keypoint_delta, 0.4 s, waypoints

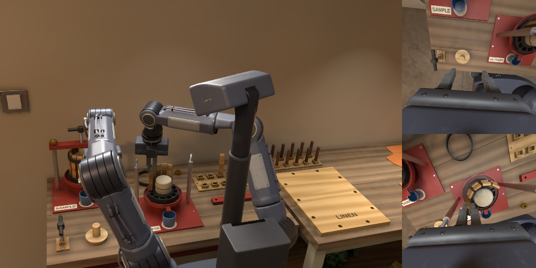R -116 805 1267, 0 99 11, 100 0 5, 7. L -252 777 1116, 0 100 0, 96 0 30, 62. Base. Camera 988, 3 46 89, 100 -7 0

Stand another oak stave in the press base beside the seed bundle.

R501503500507499501493499500 L500500500499500500499500500 B500500500
